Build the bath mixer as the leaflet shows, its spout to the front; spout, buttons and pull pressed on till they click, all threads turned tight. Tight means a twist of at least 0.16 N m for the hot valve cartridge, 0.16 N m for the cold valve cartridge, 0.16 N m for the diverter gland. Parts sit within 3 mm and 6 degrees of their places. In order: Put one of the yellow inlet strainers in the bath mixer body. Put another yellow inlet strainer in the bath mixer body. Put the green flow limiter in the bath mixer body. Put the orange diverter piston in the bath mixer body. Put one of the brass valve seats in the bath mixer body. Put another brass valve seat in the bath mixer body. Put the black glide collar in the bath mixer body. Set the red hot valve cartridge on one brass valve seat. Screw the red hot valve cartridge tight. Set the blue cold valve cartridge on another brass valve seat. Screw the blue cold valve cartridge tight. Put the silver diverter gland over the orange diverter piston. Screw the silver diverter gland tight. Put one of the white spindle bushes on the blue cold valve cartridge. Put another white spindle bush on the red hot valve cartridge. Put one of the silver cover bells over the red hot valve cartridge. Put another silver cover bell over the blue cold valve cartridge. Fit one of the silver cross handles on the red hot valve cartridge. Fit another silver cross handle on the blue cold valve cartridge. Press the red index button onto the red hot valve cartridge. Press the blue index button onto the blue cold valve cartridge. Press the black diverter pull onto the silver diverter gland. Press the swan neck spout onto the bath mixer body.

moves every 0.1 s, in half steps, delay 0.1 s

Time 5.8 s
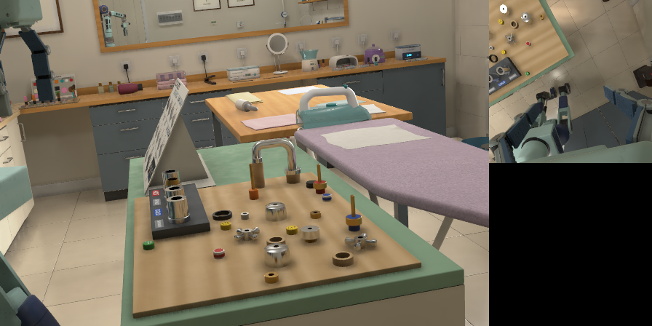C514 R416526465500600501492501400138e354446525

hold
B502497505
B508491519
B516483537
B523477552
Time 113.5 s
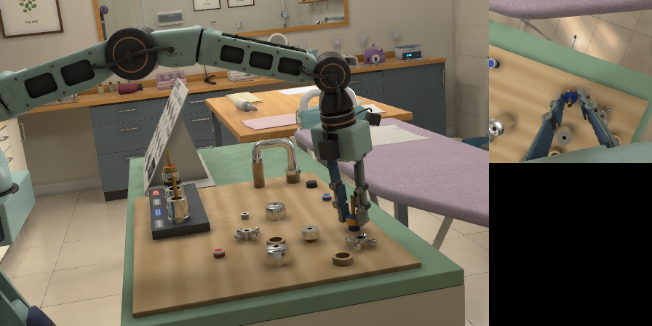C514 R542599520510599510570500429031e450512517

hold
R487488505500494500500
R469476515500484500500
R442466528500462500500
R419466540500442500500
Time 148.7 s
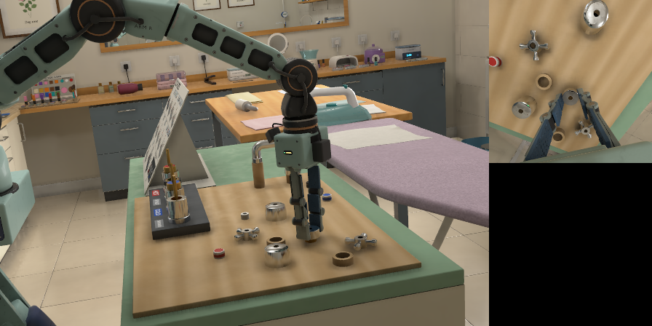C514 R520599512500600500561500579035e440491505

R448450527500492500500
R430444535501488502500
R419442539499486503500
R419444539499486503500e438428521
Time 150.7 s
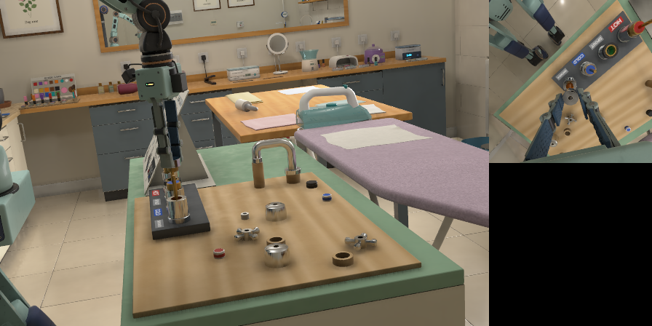C514 R454566544500600500529500596035e385447520

hold
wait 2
R501506497
R501514497
R499518498
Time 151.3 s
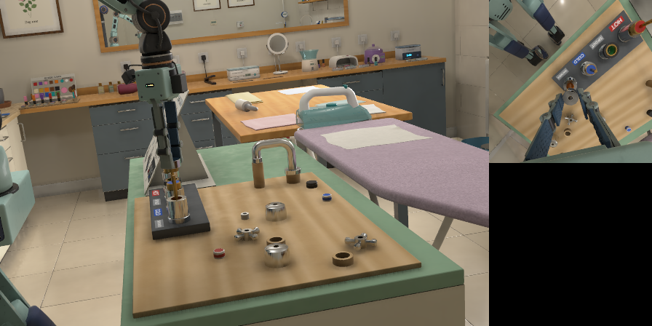C514 R454568544500600500529500596035e386448520

R500516500
hold
hold
hold
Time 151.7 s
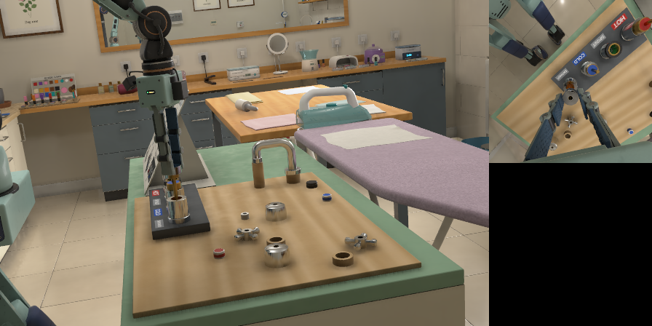C514 R454570544500600500529500596035e388448520

hold
R500516500
R500532500
R500538500
R500536500
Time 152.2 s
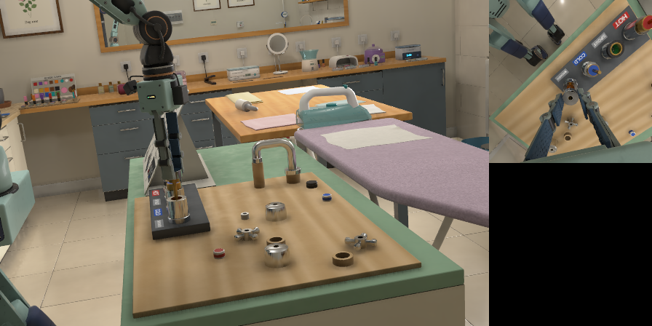C514 R454575544500600500529500596035e392449519

R500530500
R502524499
R500516500
R500512500
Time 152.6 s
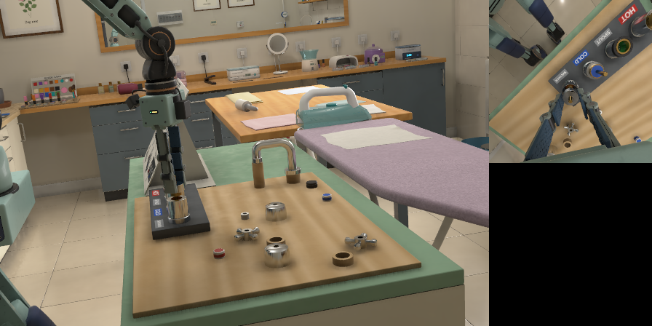C514 R455581544500600500529500596035e396451518

R500510500
R500510500
hold
hold
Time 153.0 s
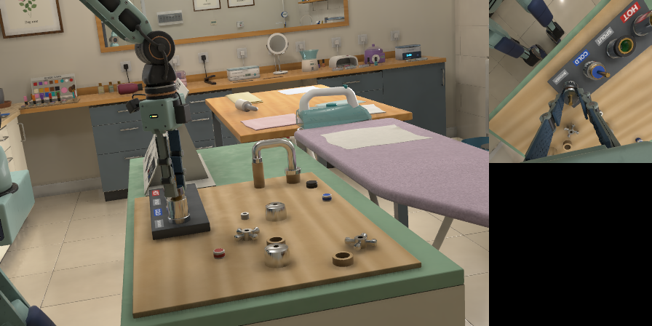C514 R454582544500600500529500596035e396451518

R502502499
R502494499
hold
R500494500
hold
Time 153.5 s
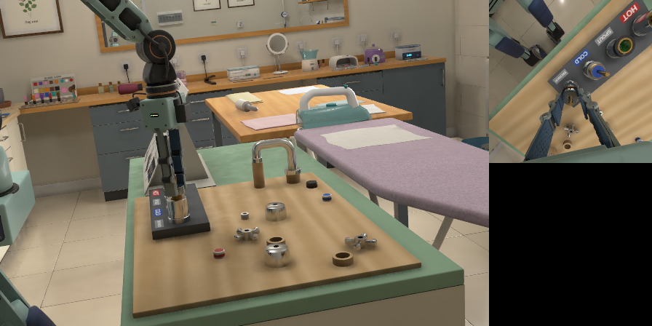C514 R454581544500600500529500596035e396451518

hold
hold
R500500500
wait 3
R500504500
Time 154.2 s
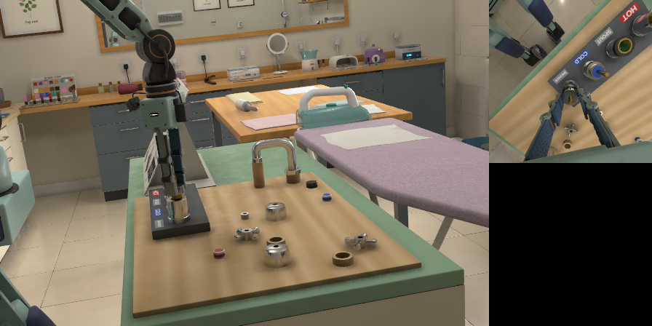C514 R454581544500600500529500596035e396451518

R503506501
R501504502
hold
R499502503
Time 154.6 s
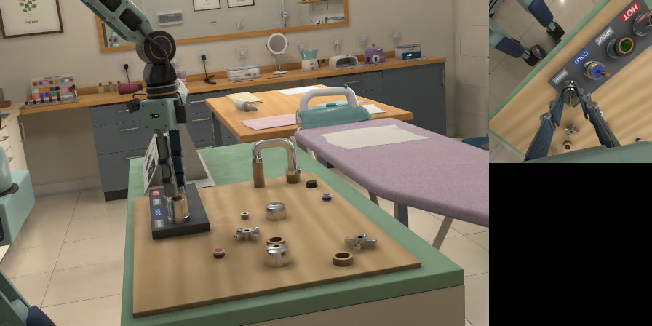C514 R454582544500600500529500596035e396451518

R498502501
hold
R497502499
R499502498
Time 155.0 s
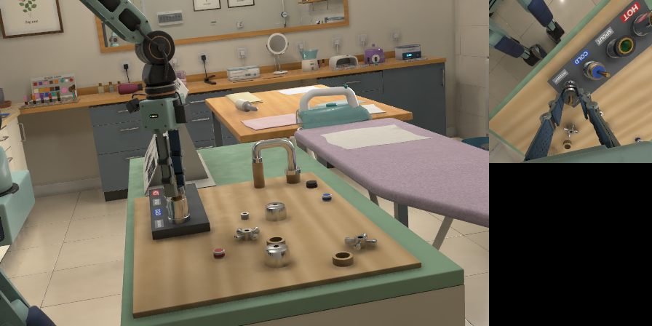C514 R454582544500600500529500596035e396451518

R501502497
hold
R503498496
hold
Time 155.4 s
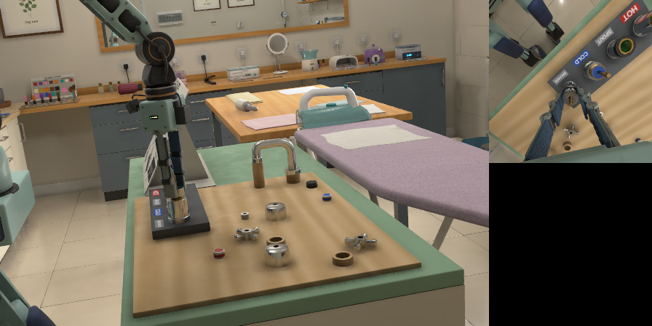C514 R454582544500600500529500596034e396451518

R503500501
R500502500
R500506500
hold
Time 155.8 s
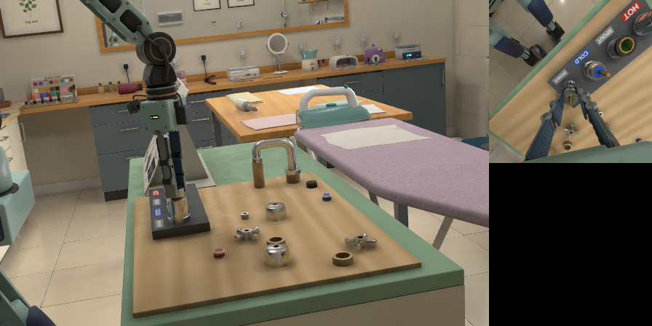C514 R454583544500600500529500596033e397451518

hold
R500502500500544500500
R500502500500590500490
R500502500500608500500
